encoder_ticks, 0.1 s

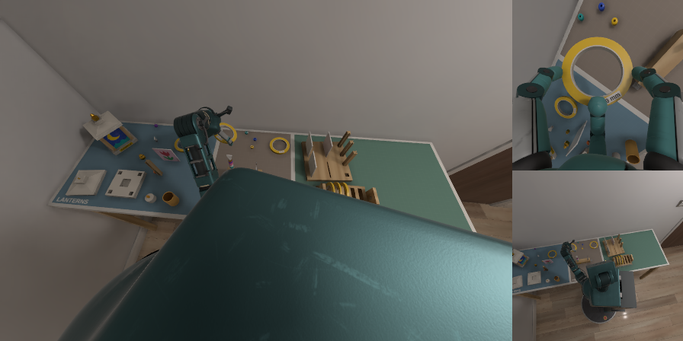R joints 52 30 104 -22 -80 -166, 352 -464 175, 0 -31 -95, -26 92 -30, 86, tips 0 -67 155, 57 33 155, 18 -11 99. Torso joints 664. Base. Head -72 61. Camera 50 -62 740, 15 -46 -88, -95 -31 0
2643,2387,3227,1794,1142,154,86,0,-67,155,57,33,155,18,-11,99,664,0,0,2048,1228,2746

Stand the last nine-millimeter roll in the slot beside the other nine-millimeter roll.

2738,2471,3191,1888,1049,149,71,0,-56,156,42,24,156,19,-11,100,664,0,0,2048,1228,2746
